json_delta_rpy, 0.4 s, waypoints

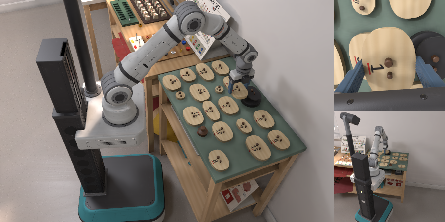R 637 137 93, 0 0 -100, 96 28 0, 79. Base. Camera 182 -898 1156, 6 65 -76, 100 -8 1

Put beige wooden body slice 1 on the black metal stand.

{"arm": {"position": {"x": 30.4, "y": 1.7, "z": 0.0}, "grip": 0.62}}
